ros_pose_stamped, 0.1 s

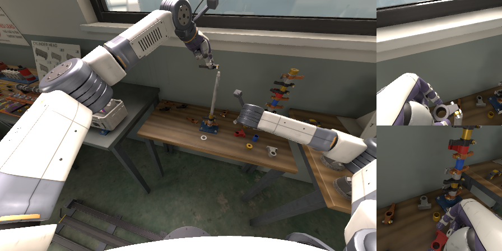R 579 -301 133, 47 17 -87, 35 -94 1, 22, tips 15 21 125, 15 73 126, 7 44 74, -10 40 66, -21 39 60. L 674 -138 383, -16 -47 -87, -95 30 1, 13, tips 15 -28 124, 15 -66 125, 7 -45 63, -10 -43 56, -22 -42 51. Base. Head -4 46. Camera 131 -5 584, 69 -5 -72, -7 -100 0
right_pose: {position: {x: 0.5794, y: -0.3015, z: 0.1330}, orientation: {x: -0.950, y: -0.171, z: -0.256, w: 0.043}}
right_gripper: {position: 0.0219}
right_thumb: {thumb_x: 0.0155, thumb_y: 0.0212, thumb_z: 0.1246}
right_index: {index_x: 0.0151, index_y: 0.0725, index_z: 0.1258}
right_middle: {middle_x: 0.0066, middle_y: 0.0438, middle_z: 0.0738}
right_ring: {ring_x: -0.0100, ring_y: 0.0400, ring_z: 0.0658}
right_little: {little_x: -0.0211, little_y: 0.0389, little_z: 0.0597}
left_pose: {position: {x: 0.6743, y: -0.1382, z: 0.3833}, orientation: {x: 0.571, y: -0.779, z: 0.151, w: 0.210}}
left_gripper: {position: 0.0129}
left_thumb: {thumb_x: 0.0148, thumb_y: -0.0278, thumb_z: 0.1239}
left_index: {index_x: 0.0149, index_y: -0.0661, index_z: 0.1249}
left_middle: {middle_x: 0.0069, middle_y: -0.0453, middle_z: 0.0626}
left_ring: {ring_x: -0.0105, ring_y: -0.0434, ring_z: 0.0556}
left_little: {little_x: -0.0220, little_y: -0.0416, little_z: 0.0509}
base: {forward: 0.0000, left: 0.0000, turn_left: 0.000}
head: {pan: -0.068, tilt: 0.803}

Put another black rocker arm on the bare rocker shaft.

right_pose: {position: {x: 0.5793, y: -0.3015, z: 0.1331}, orientation: {x: -0.950, y: -0.171, z: -0.257, w: 0.043}}
right_gripper: {position: 0.0218}
right_thumb: {thumb_x: 0.0155, thumb_y: 0.0208, thumb_z: 0.1246}
right_index: {index_x: 0.0151, index_y: 0.0724, index_z: 0.1258}
right_middle: {middle_x: 0.0066, middle_y: 0.0439, middle_z: 0.0740}
right_ring: {ring_x: -0.0100, ring_y: 0.0400, ring_z: 0.0659}
right_little: {little_x: -0.0216, little_y: 0.0388, little_z: 0.0597}
left_pose: {position: {x: 0.6667, y: -0.1696, z: 0.3833}, orientation: {x: 0.547, y: -0.796, z: 0.144, w: 0.215}}
left_gripper: {position: 0.0000}
left_thumb: {thumb_x: 0.0162, thumb_y: -0.0444, thumb_z: 0.1193}
left_index: {index_x: 0.0175, index_y: -0.0497, index_z: 0.1202}
left_middle: {middle_x: 0.0069, middle_y: -0.0454, middle_z: 0.0626}
left_ring: {ring_x: -0.0107, ring_y: -0.0437, ring_z: 0.0554}
left_little: {little_x: -0.0212, little_y: -0.0407, little_z: 0.0516}
base: {forward: -0.0001, left: -0.0001, turn_left: 0.000}
head: {pan: -0.066, tilt: 0.802}
